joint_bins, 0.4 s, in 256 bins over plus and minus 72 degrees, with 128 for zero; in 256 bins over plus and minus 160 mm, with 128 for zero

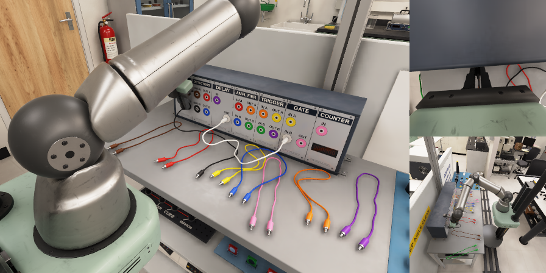R joints -164 -67 -114 102 -95 59 87, 588 243 899, 38 1 -93, 1 -100 0, 11. Torso joints 571. Base. Camera -78 -336 1306, 69 50 -53, 59 -81 1

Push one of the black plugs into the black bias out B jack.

128 128 128 128 128 128 128 61 128 128 128 128
